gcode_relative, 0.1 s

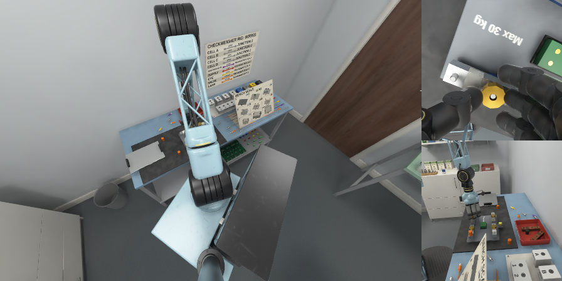R 396 -333 83, 0 0 -100, -14 -99 0, 23, tips 0 -22 175, 30 15 176, 0 24 179, -30 17 177. Base. Camera -25 140 968, 28 -50 -82, -87 -50 0

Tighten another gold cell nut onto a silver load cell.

G91 G1 X0.1 Y-0.3 Z0.0 A-0.1 B0.4 C-11.7 S8.0
